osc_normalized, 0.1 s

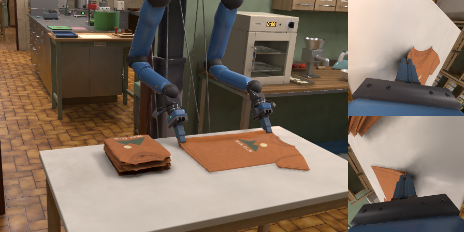R 352 -246 24, 63 -12 -77, -76 14 -64, 5. L 434 191 24, 63 -12 -77, 75 -14 64, 4. Base. Camera 1629 -1239 642, -77 57 -30, 58 81 6

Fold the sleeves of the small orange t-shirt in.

[0.000, 0.000, 0.000, 0.000, 0.000, 0.000, 0.67, 0.000, 0.000, 0.000, 0.000, 0.000, 0.000, 0.66, 0.000, 0.000, 0.000]
